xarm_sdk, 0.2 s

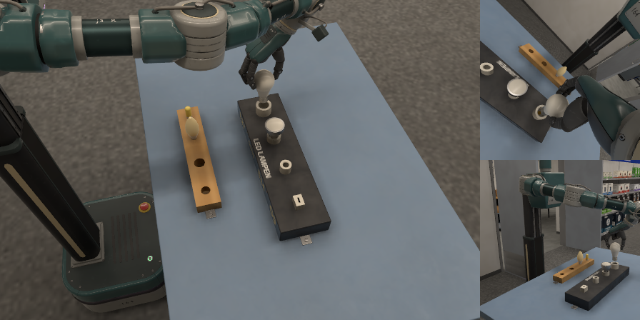R 561 -37 164, -1 0 -100, -98 -18 1, 48, tips 14 15 124, 24 77 125, 7 78 125, -10 43 56, -22 42 51. Base. Camera 347 -770 874, 11 58 -81, 97 -23 -2
arm.set_servo_cartesian([561.5, -36.5, 164.3, 179.7, 0.1, -79.9])
arm.set_gripper_position(424)
arm.move_thumb(14.3, 14.6, 124.4)
arm.move_index(23.5, 77.3, 125.5)
arm.move_middle(6.8, 77.6, 125.5)
arm.move_ring(-10.3, 42.9, 55.6)
arm.move_little(-22.1, 42.2, 50.7)
base.move(0.0, 0.0, 0.0)

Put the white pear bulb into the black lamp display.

arm.set_servo_cartesian([561.5, -36.5, 163.9, 179.7, 0.0, -79.9])
arm.set_gripper_position(294)
arm.move_thumb(16.3, 31.6, 121.4)
arm.move_index(22.5, 68.5, 124.4)
arm.move_middle(6.8, 69.8, 123.9)
arm.move_ring(-10.6, 43.2, 55.6)
arm.move_little(-21.4, 41.3, 51.1)
base.move(0.1, 0.0, 0.0)
